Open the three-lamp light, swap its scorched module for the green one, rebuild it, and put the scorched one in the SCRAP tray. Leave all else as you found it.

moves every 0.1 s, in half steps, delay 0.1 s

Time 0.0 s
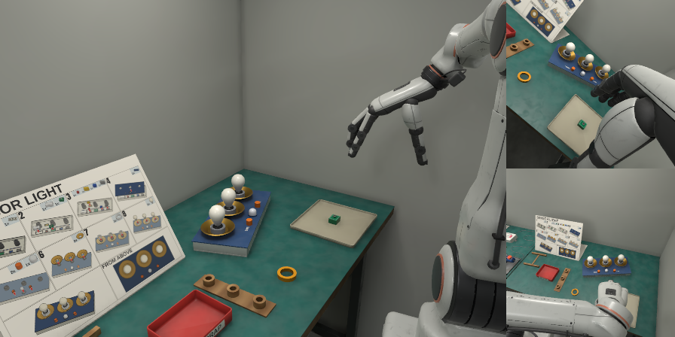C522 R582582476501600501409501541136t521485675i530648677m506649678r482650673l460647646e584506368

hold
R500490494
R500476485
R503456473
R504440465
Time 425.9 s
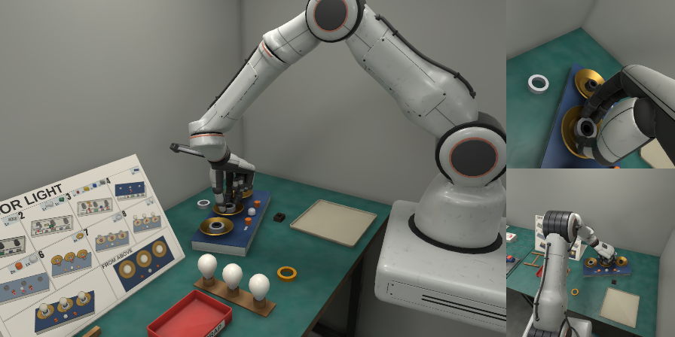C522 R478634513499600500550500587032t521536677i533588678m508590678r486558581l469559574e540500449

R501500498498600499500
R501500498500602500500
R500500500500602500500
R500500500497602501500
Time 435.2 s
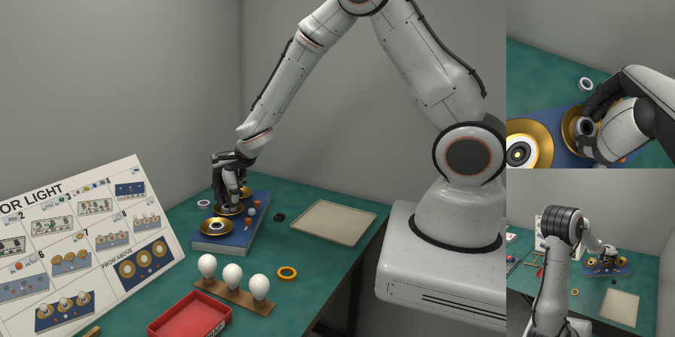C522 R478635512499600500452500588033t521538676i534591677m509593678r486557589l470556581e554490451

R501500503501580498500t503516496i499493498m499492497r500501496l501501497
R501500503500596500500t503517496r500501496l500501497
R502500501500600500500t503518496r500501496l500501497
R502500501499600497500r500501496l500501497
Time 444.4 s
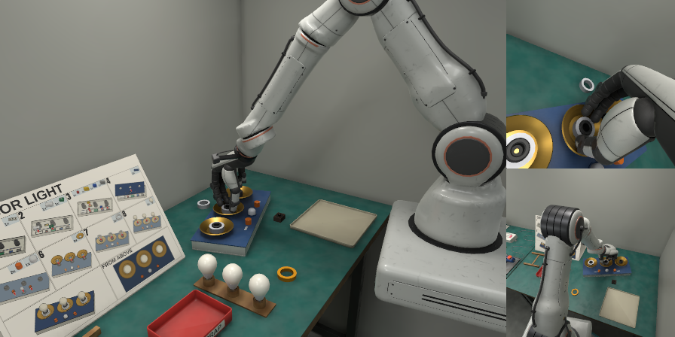C522 R478634512501600501444500583034t522537676i533593678m509592678r486557594l470555584e555489451

R503502497i500496500
Ri500496500
Rt500505499i500499499m500496499
R501500498500512500500t501512498i499496498m499492498r500501496l500501497
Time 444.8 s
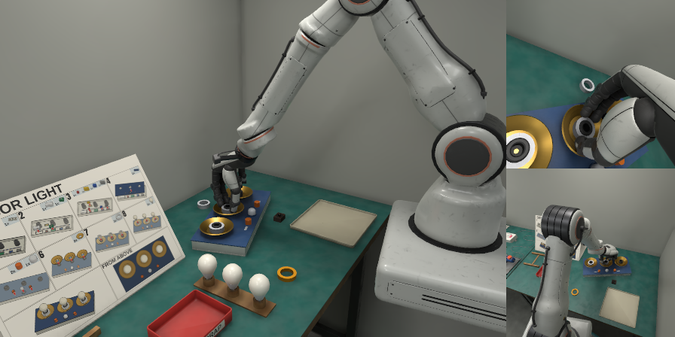C522 R478635512500600500444500583035t521536676i534590678m509593678r486557594l470555584e555489452

R501500498500538500500t501518496i499492498m499490497r500500496l501501496
R503500499500556500500r500500496
R502500501500568500500t502511498i499495499m500494498r500500496l501501496
R502502501500584500500t502505499i499498499m500496499r500501496
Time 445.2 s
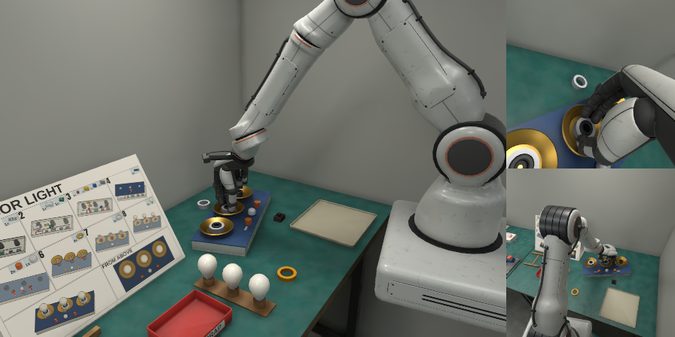C522 R478634512500600500466500594029t520539676i534589678m508590678r486557590l470556581e552490450

R502504501500596500500t502503500i499500500m500498500
R503504499499600497500r500501499
R503504499499602497500
R501504498499602497500r500501501l500500501
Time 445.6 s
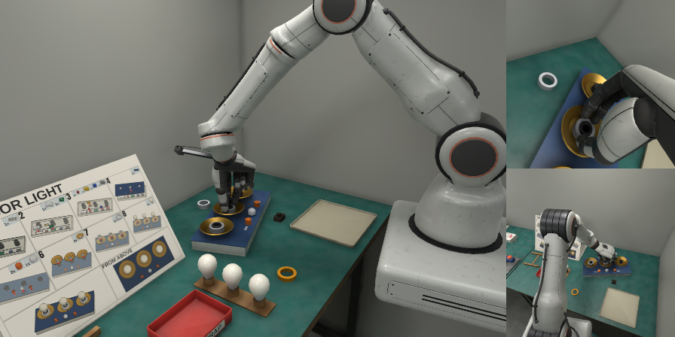C522 R478634513499600501533500594029t521538676i533588677m508589678r486558586l470557578e541499448

R503504499498600499500
R503504499498600499500
R503504499498600499500m500498499
R502504501497600501500l501500501
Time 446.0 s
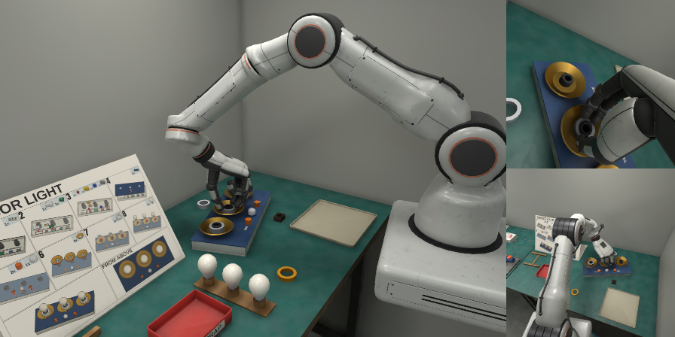C522 R479634513500600501590500544029t521539676i533589678m508590678r486559587l470557579e531515455

R502504501497600501500
R503504499497600501500m500497499
R503504499497598501500
R504504500497600501500
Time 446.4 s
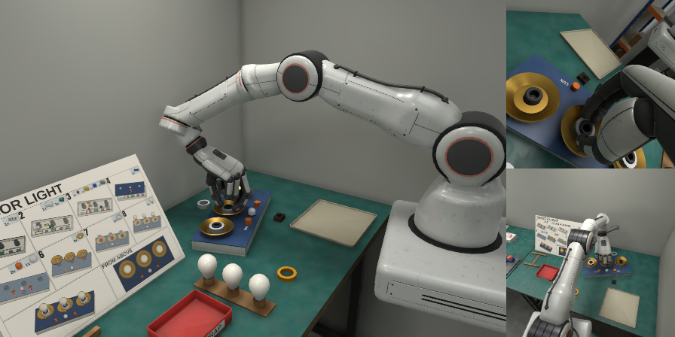C522 R479634513501600501596500471029t521539676i533589678m508590678r486559587l470557579e528533466

R504502500499586502500
R503502499498548504500
hold
hold
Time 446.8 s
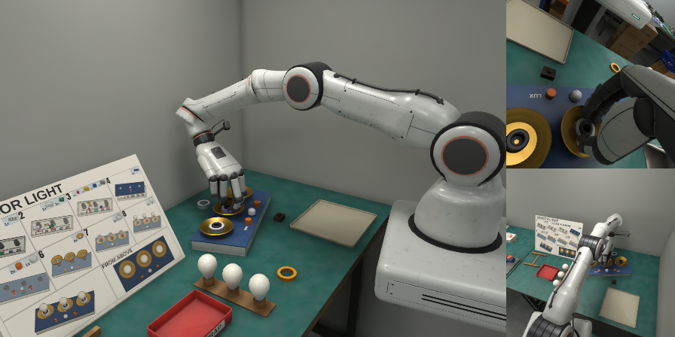C522 R480634513501600501564500423029t520539676i533588678m509590678r486559587l470557579e532539474

hold
Rt501501500m500499500
Rt500499500i500501500m500501500
hold
Rt500498500i500502500m500502500
Rt500497500i500503500m500503500
